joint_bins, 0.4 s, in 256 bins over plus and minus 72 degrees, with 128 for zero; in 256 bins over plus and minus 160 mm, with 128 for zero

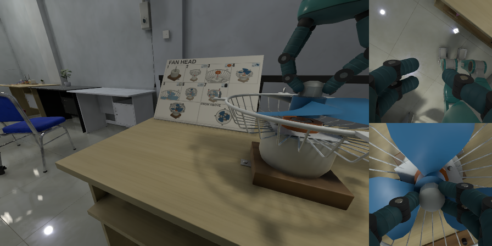R joints 95 88 -50 130 -74 96 -146, 387 -250 181, 0 0 -100, 84 55 0, 20, tips 0 -20 145, 12 16 146, -12 18 146. L joints 122 94 -58 127 -56 104 -22, 351 254 294, 0 0 -100, 1 -100 0, 25, tips 0 22 145, 12 -21 146, -12 -21 146. Torso joints 386. Base. Camera 189 -11 195, 93 -11 -34, -12 -99 0

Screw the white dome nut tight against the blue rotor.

130 128 126 129 128 127 215 10 128 131 126 128 126 127 128 126 127 128 128 128 128 128 128 128 52 128 128 128 128 128 128 128 128 128 128 128 128 128
